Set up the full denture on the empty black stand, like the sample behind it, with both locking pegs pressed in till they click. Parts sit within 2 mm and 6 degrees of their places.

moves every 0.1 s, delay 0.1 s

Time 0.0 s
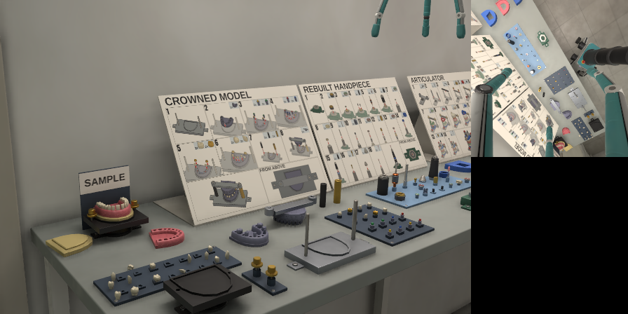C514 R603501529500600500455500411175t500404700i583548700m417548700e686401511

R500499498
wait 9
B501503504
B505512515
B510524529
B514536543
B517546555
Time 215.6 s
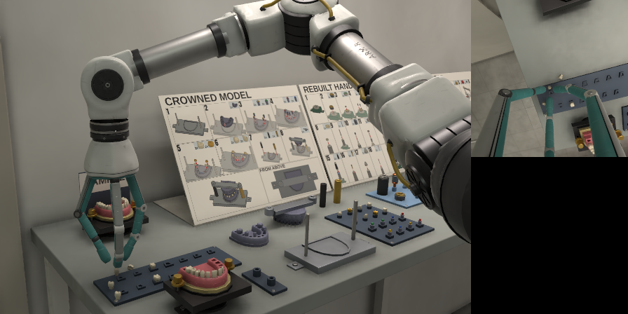C514 R456593445500600500599500484019t500484699i514508699m487508699e537495474

R502512499500489500500
R501512499
R502509499
R501505499
R501502499
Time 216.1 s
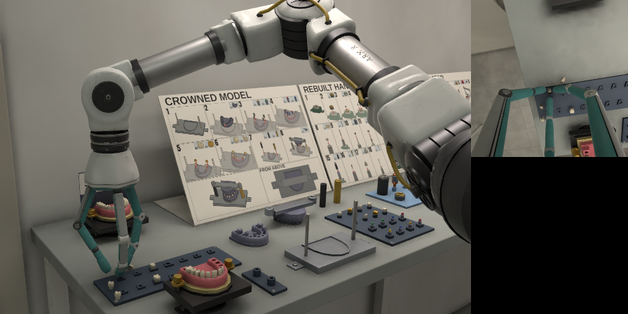C514 R456598445500600500600500495019t500484699i514508699m487508699e536497475

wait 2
Rt500502500i498499500m502499500
Rt500504500i496498500m504498500
Rt500504500m504498500
Rt500504500i496498500m504498500
Rt500504500i496498500m504498500
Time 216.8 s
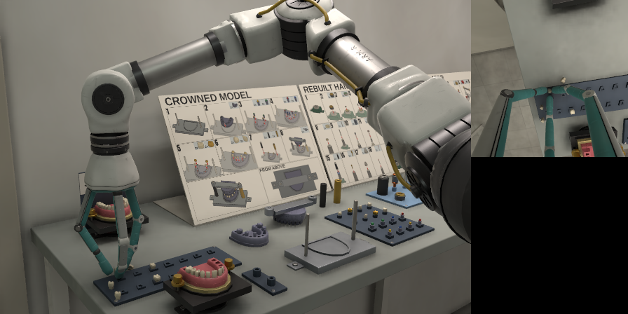C514 R456598445500600500600500495011t500488699i510506699m490506699e536497475

Rt500504500m504498500
Rt500499500i501500500m504498500
Rt500499500m503497500
Rm504497500
Rt500505498i495497498m503498498
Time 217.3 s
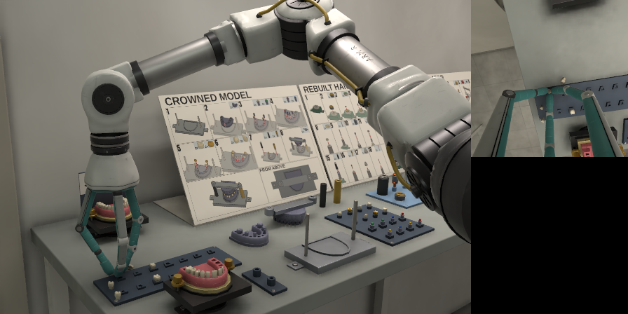C514 R456598445500600500600500495006t500489700i509505700m495503699e536497475

hold
Rt500504499
hold
hold
R502495499m503498499
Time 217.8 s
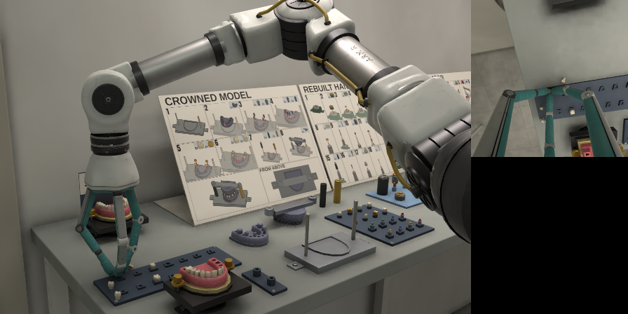C514 R456598445500600500600500495003t500491699i508506699m496503698e536497475

R502490499
R501477499
R501465499
R501457499
R501456499e506491498
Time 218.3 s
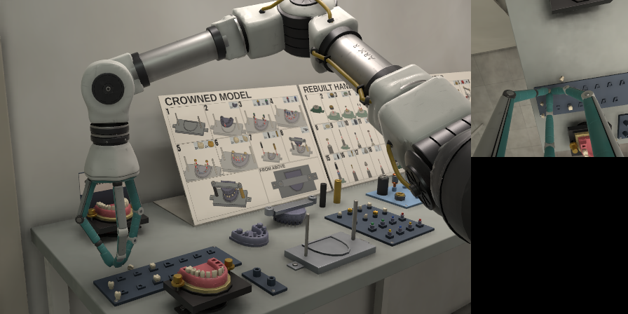C514 R456593445500600500600500495003t500491699i508506699m496502698e537495475

R501468499e503495499
R501482499e500498499
Re498501500
Ri496496498m502499499
hold
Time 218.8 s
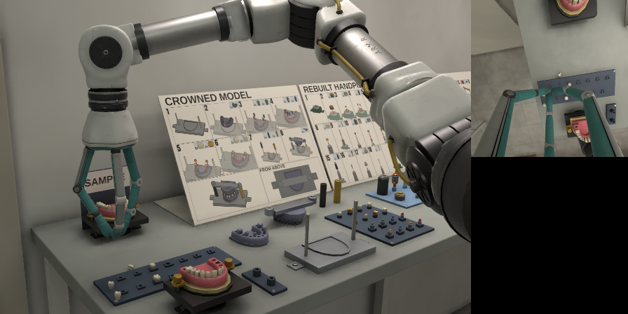C514 R456581445500600500600500495003t500491699i508506699m496502698e540492474

hold
Re498495496
Re498482487
R501498498e497471478
Re497465472
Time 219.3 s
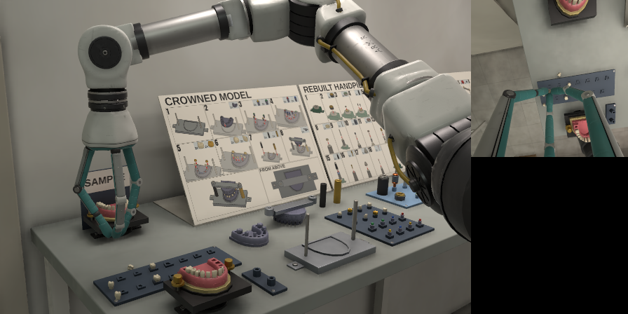C514 R456581445500600499600500495003t500491699i508505699m496503698e540490473

Re496464469
Re494466467
Re493468465
Re491471463
Re491475464
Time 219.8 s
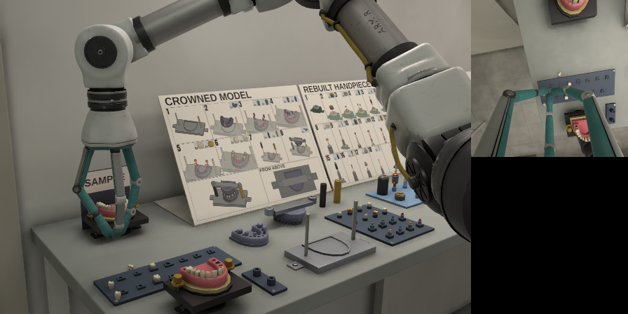C514 R456581445500600500600500495003t500491699i508505699m496503698e538474459

R501498500
hold
hold
hold
hold
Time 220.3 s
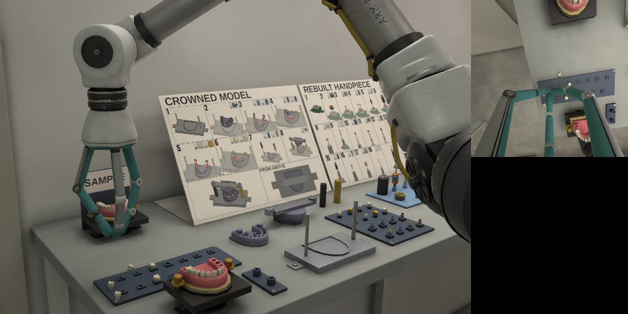C514 R456581445500600500600500495003t500491699i508505699m496503698e537467450

R503499498500497500500
R513499495500480500500e511516527
R524499491499461501500e524533552
R532498489499447502500e532540560
R534498490498442502500e531537551
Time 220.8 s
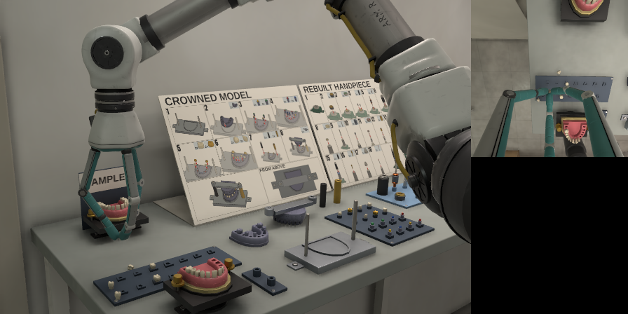C514 R460581443500600499598500521003t500491699i508505699m496503698e541471456

R534498488499440502500
R534498487499440502500
R535498486499440503500
R536499487499440503500
R535499487499440503500
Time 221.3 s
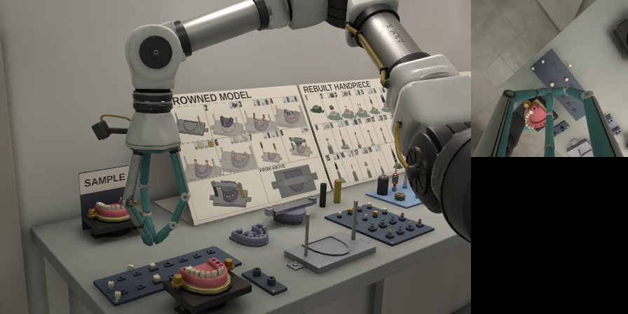C514 R474581438498600496547505588003t500491699i508505699m496503698e554484474

R535499487499439503500
R535499487499439503500e522539524
R535499487500440504500e521541522
R535499487500440505500e521542520
R535499487500440505500e519543518
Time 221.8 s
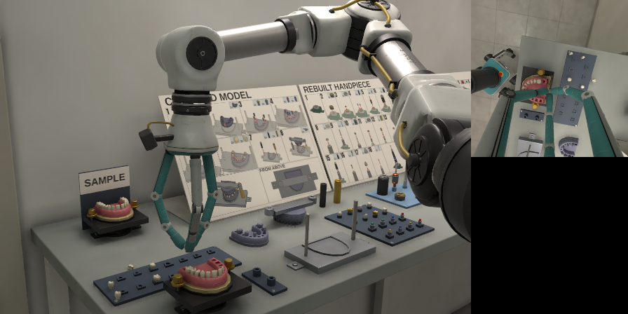C514 R488581433497600493462505592003t500491699i508505699m496502698e565499485

R533500487500442505500e517539514
R530501488500448504500e516529510
R521506490500463503500
R512510493500480501500
R505509495500492500500
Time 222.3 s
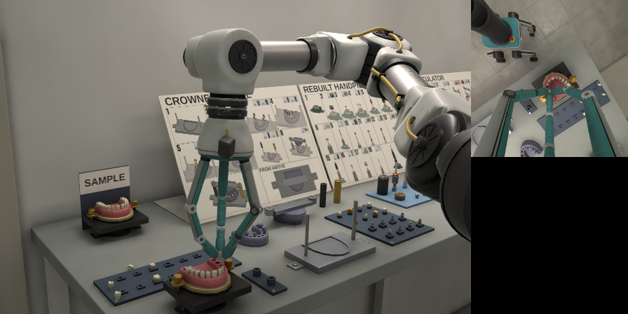C514 R500582429496599490410501544003t500491699i508505699m496502698e573513490

hold
R501501498
hold
hold
hold
hold
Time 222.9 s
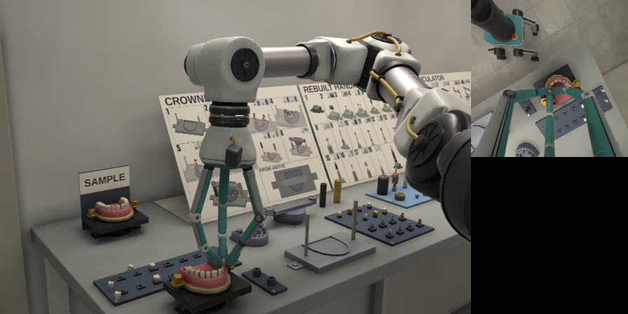C514 R501585428497599490409501541003t500491699i508505699m496502698e573515491

hold
R500498498t500504499i497495499m502499500
hold
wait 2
R500500498
R500501498
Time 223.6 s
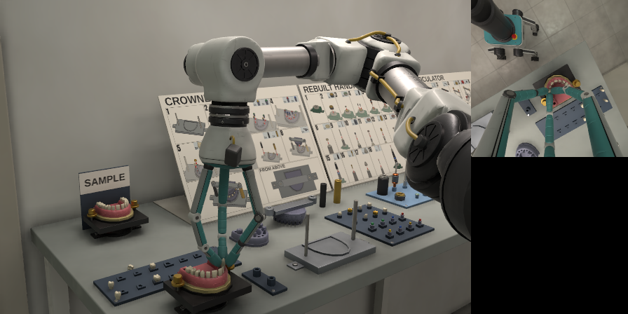C514 R501585428497599490409501541003t500491699i508505699m496503699e573515491

R500502498
R500502499
R500502499
R500502499i495496498
hold
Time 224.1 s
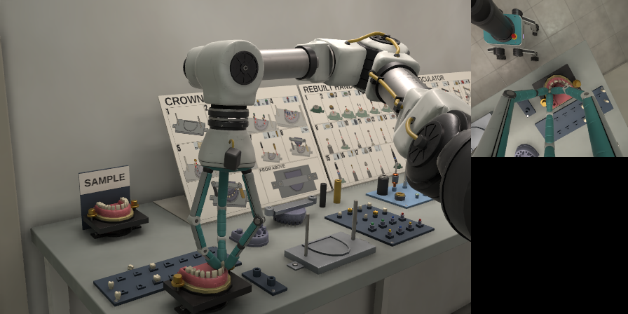C514 R501586428497599490409501541003t500491699i508505699m496503699e572515491

hold
hold
R501498498
R501496498
R501495497
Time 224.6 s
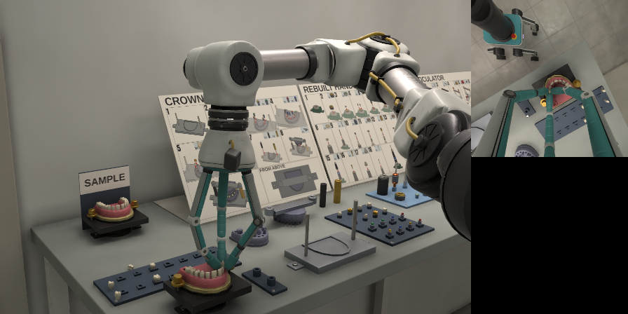C514 R501586428497599490409501541003t500491699i508505699m496503699e572515491

hold
R500499497
R500501498
R500502498
R501502498
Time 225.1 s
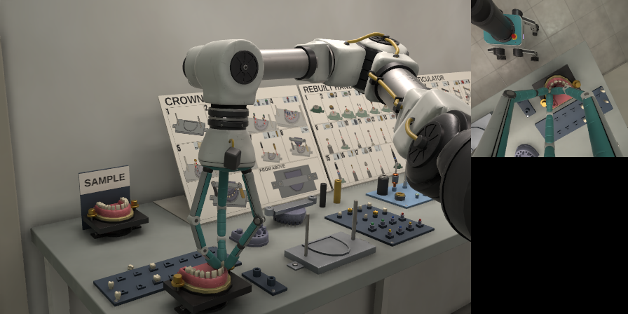C514 R501586428497599490409501541003t500491699i508505699m496503699e572516491

hold
hold
hold
R500498498
R500496498
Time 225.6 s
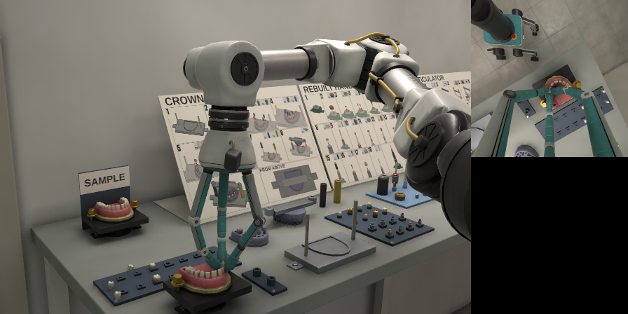C514 R501586427497599490409501541003t500491699i508506699m496503699e572516491

R500495499
R499496500
R499498500
R500501499
R500502498
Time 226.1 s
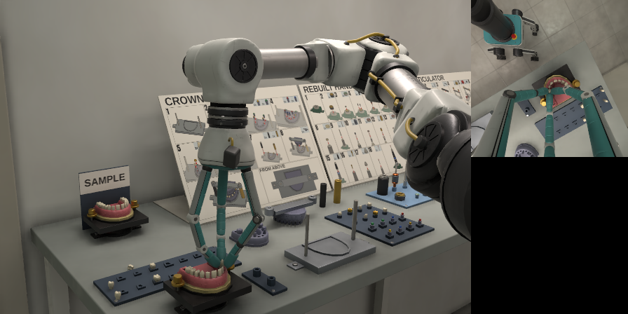C514 R500585428497599490409501541003t500491699i508505699m496503699e572516491

R501502498
hold
hold
hold
R500498499
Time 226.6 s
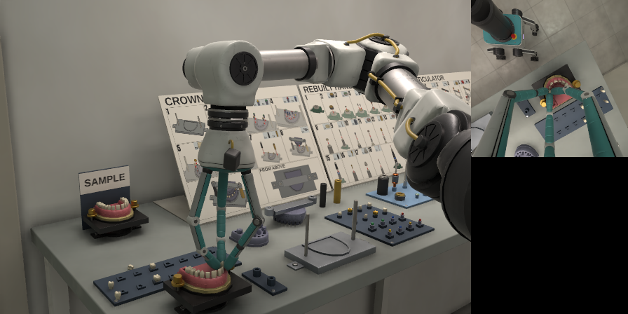C514 R500586428497599490409501541003t500491699i508505699m496503699e572516491

R500496499
R501496499
R502496498
R503497498
hold
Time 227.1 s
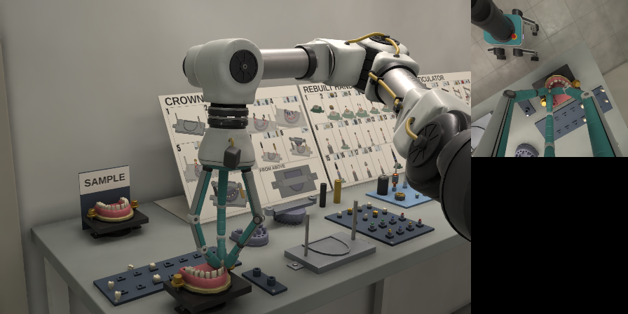C514 R501585428497599490409501541003t500491699i508505699m496503699e572516491

R502500499
R501501499
R501502499
R500502498
hold
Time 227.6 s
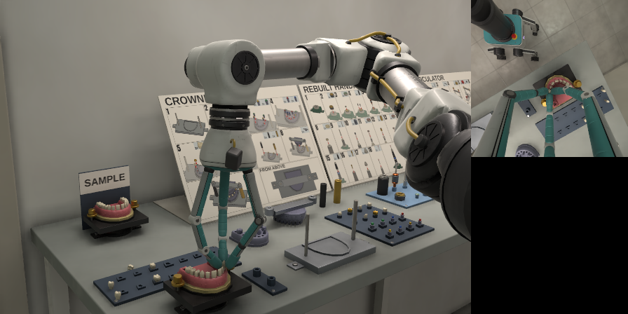C514 R501586428497599490409501541003t500491699i508505699m496503699e573515491

hold
hold
R501498499
R501496499
R500495499
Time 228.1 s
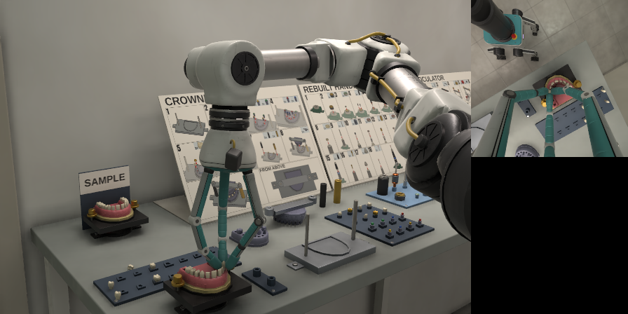C514 R501586428497599490409501541003t500491699i508505699m496503699e573515491

R499496500
R499499500t500503499i497495499m503499499
R500501499
R500502499
R501502498
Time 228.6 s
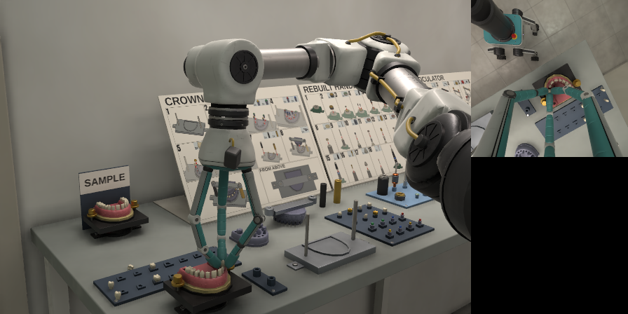C514 R501586428497599490409501541003t500491699i508505700m496503699e573515491

hold
hold
hold
R500498499
R500496499500498500500
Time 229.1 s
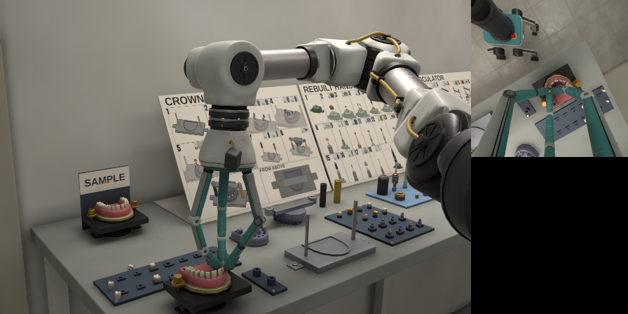C514 R501586428497599490409501541003t500491699i508505700m496503699e573515491

R500496498501491501500
R501497497501484502500
R501499497501485502500
Ri495496498m502499499
R500501498
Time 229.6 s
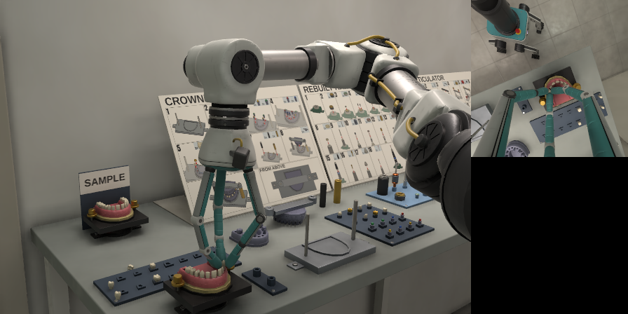C514 R501585428496599490404499527003t500491699i508505700m496503699e572517491

R500502498
hold
hold
hold
hold
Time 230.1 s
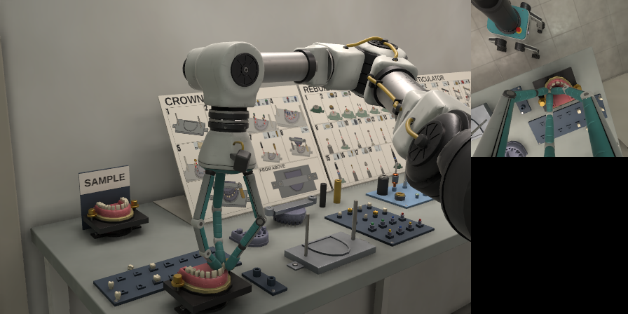C514 R501586428496599490403499526003t500491699i508505700m496503699e572517491

hold
hold
Rt500502500i498498499m501499500
Rt500501500i500500501m500500501
Rt500499500i501500500m499501500
Rt500498500i501501500m498501500
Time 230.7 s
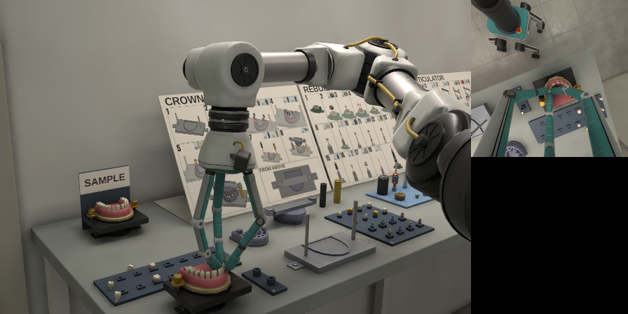C514 R501586428496599490403499526004t500490700i508506700m496503699e572517491

Rt500497499i502501499m497501499
Rt500497500i503501500m497502500
Rt500496500i504502500m492505500
hold
Rm493504501
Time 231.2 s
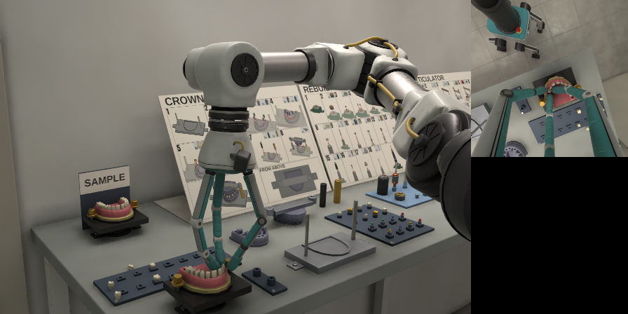C514 R501586428496599490403499526012t500486700i512507700m492505699e572517491

Rm494503502
Rm496501501
hold
Rm496501501
hold
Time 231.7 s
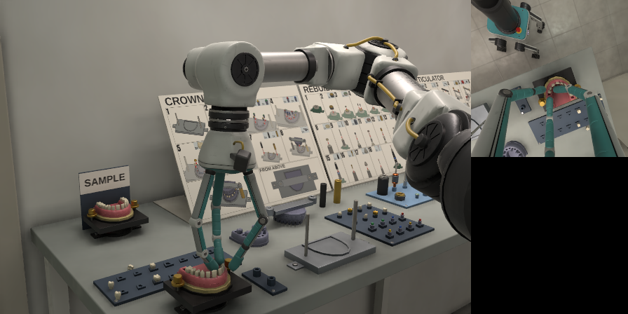C514 R501586428496599490403499526018t500484700i513508700m487508699e572517491

hold
R497489500500501500500m496501502
R491481501500503499500e490504500
R483481502501506499500m499500501e484497498
R475488502501508498500m502499499e481479493
R470494502502510499500e482462488
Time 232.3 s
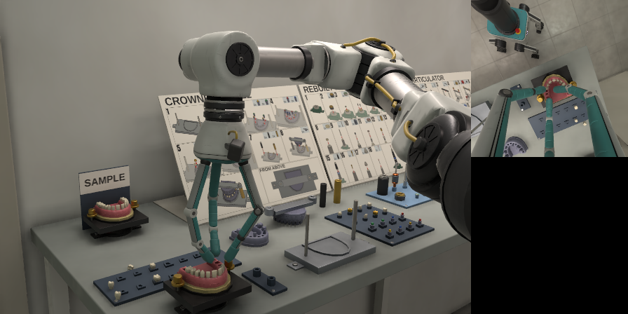C514 R498582429497599490404500528021t500484700i513508700m483509701e569518491

R465497503502511499500m502499499e478455483
R456498504503514499500
R447499506503517498500
R440499507503519499500
R440499507503519499500
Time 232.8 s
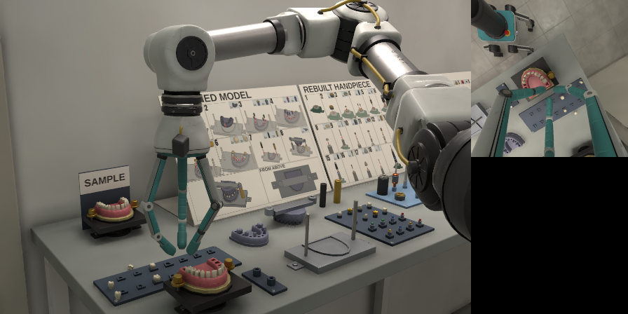C514 R482581431499600494411502545019t500484700i513508700m486508699e557498483

R442500507503519500500
R449505506503517500500
R462513505503513500500
R475521503502508501500
R489529502501504501500
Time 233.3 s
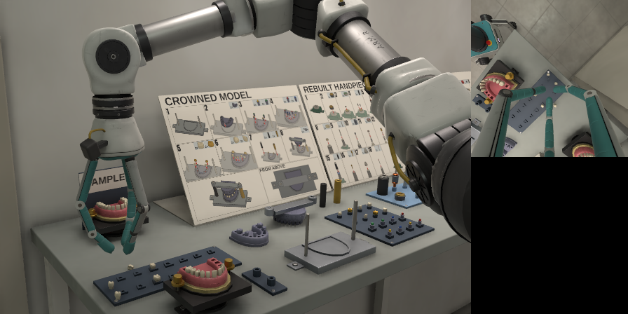C514 R459583434501600499425501566019t500484700i514508700m486508699e538488471

R496529501
R500520500
hold
hold
R502499499
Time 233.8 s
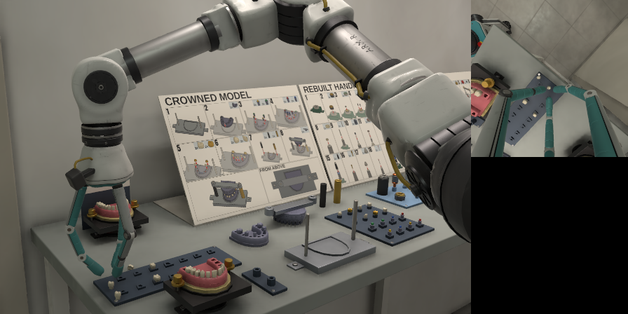C514 R455593435500600500427500569019t500484700i514508700m486508699e533491470

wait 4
R502499499
hold
hold
hold
R501503500
R502508500
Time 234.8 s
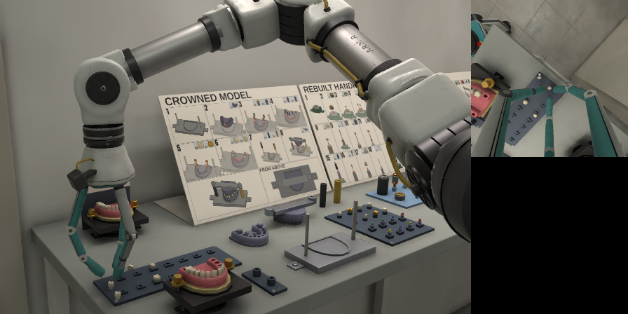C514 R456593435500600500427500569019t500484700i514508700m486508699e534491470

R502512500
R501512499
R501509499
R501506499
hold
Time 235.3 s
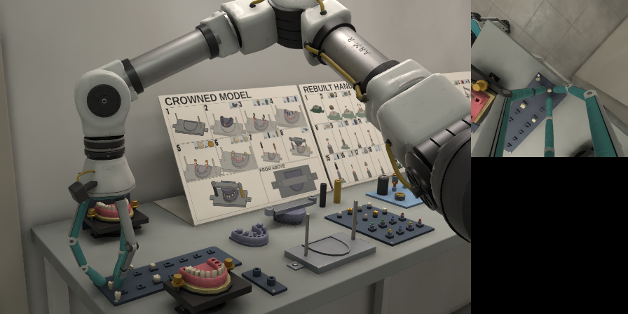C514 R456598435500600500427500569019t500484700i514508700m486508699e532492470

hold
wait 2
Rt500505500i495497500m504498500
hold
Rt500505500i495497500m504498500
Rt500505500i495496500m504498500
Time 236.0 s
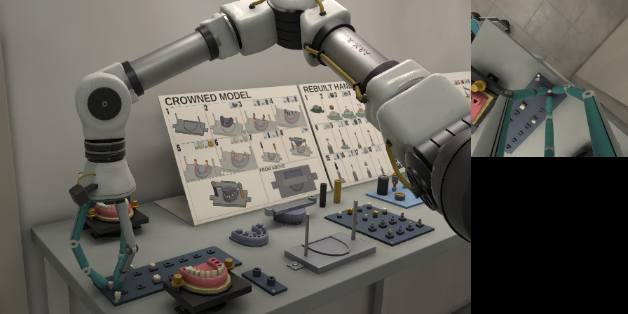C514 R456598435500600500427500569012t500488700i510506700m489506699e532492470

Rt500500499i499499499m504498500
Rt500499500m504498500
Rm504498500
Rm504498500
Rt500504498i496497498m503498498
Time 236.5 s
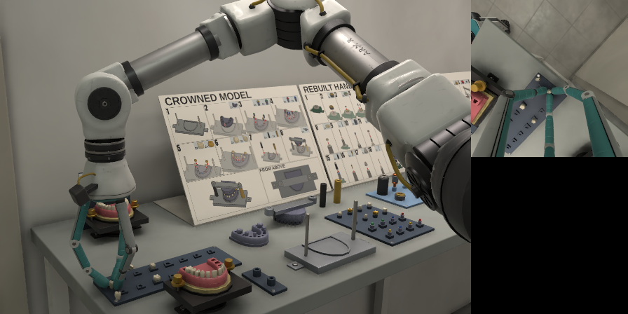C514 R456598435500600500427500569007t500488700i509506700m495503700e532492470

Rt500505498
Ri495496498m503498498
Ri496496499
hold
hold
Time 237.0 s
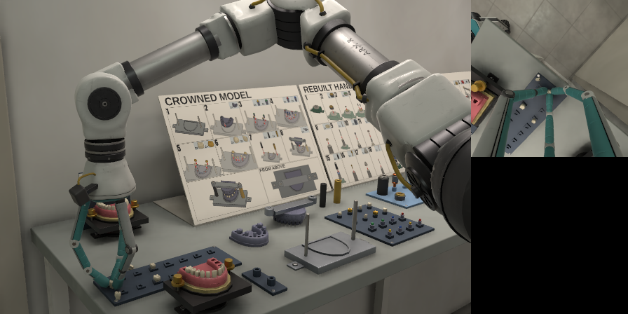C514 R456598435500600500427500569004t500489699i508506699m496503699e532492470

R501494499
R501488499
R501475499
R502464499
R507459498500498500500
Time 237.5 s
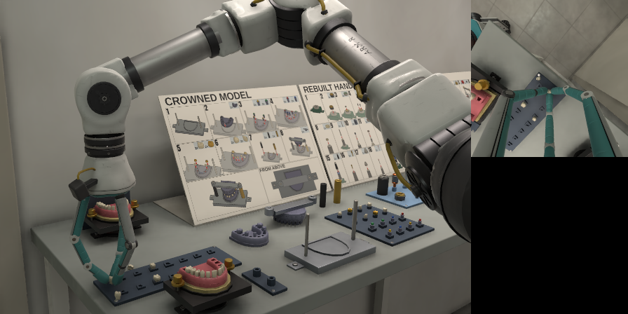C514 R456596435500600500427500569004t500489699i508506699m496503699e533492470

R515462497500495500500
R529471496500490500500
R542481495499485500500
R555490494499480500500
R563495493499477501500
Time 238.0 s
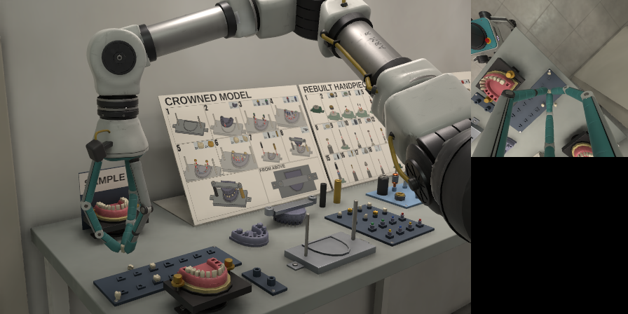C514 R464582435499600499421500562004t500489699i508506699m496503699e543489474

R567498493499476501500e549536532
R567499492499477500500
R562500492499478500500
R555501492499480500500e536545521
R540505493500485500500t500504499i495497498m502498499e526531513
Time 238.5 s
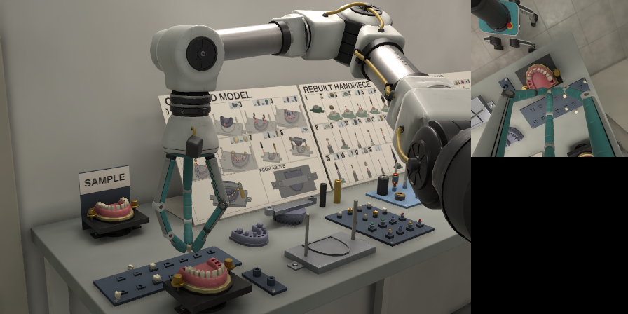C514 R490581432498600497406499533004t500489699i508506699m496503699e563504487

R524510495e514516506
R511511496e504508503
R503507497500499498500e500504502
hold
hold
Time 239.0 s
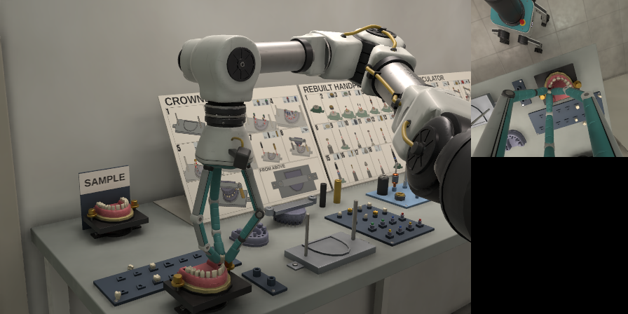C514 R500584430498600497402499520004t500489699i507506699m495502699e570512490

hold
hold
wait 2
R499499498i496495499m503499500
hold
hold
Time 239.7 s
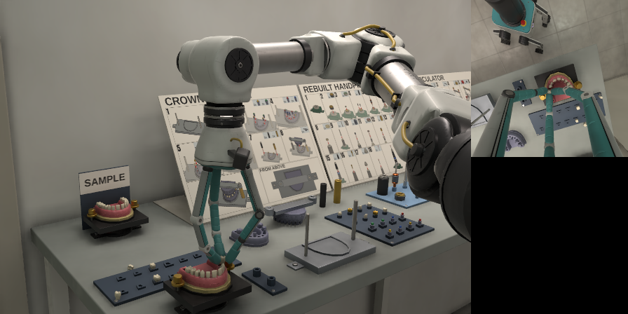C514 R500585430499600496402500520004t500489699i507506700m495503699e569512490

hold
hold
R500499498500499501500
R500500498500497501500
R500501498
R501502498
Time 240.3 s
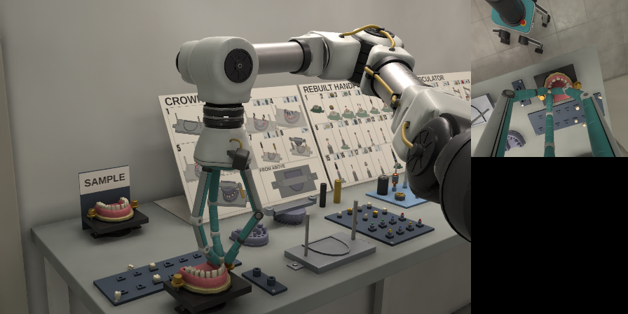C514 R500585430498600496402499519004t500489699i507506700m495503700e569512490

R501502498
R501502498
hold
hold
hold
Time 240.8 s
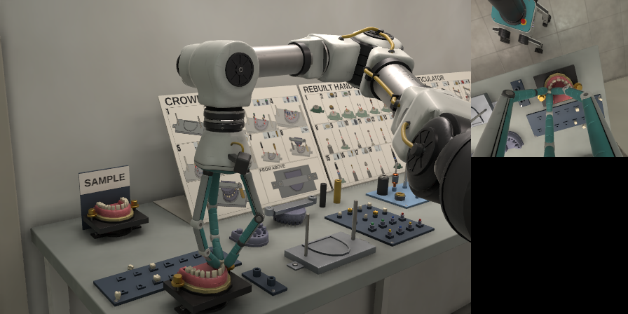C514 R500586430498600496402499518004t500489699i507506700m495503700e569513490

hold
hold
Rt500502499i498497498m502499499
Rt500501500i500499500m501500500
Rt500499500i501500500m499500500
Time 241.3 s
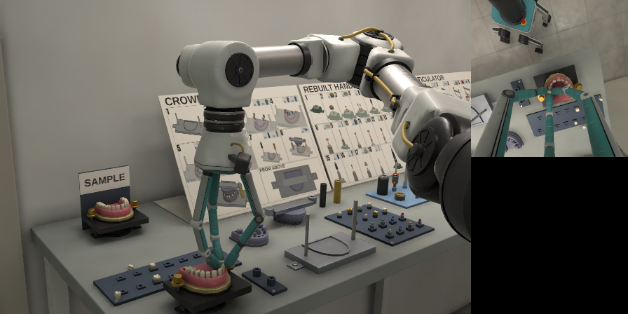C514 R500586430498600496402499518004t500489699i508506700m495503700e569513490

Rt500498500i501501500m498501500
Rt500498500i502501500m497501500
Rt500497500i502501500m497502500
Rt500496500i505502500m493504500
Rt500498500m492504500
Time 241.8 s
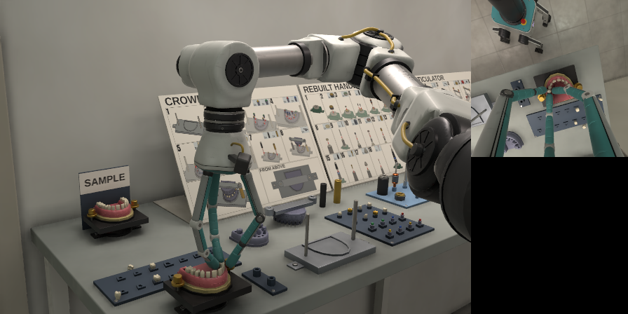C514 R500586430498600496402499518010t500486700i510507700m493504699e569513490

Rm493504500
Ri501500500
hold
hold
hold
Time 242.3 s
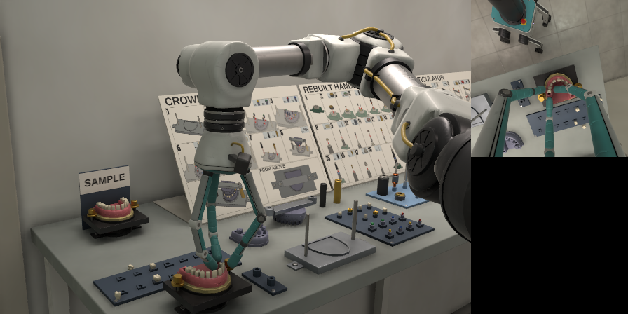C514 R500586430498600496402499518020t500484700i514508700m485508699e569513490

Rm500500501
R500498499500501500500
R498490498500506500500
R494482498500515499500
R488481497500531499500m501500500
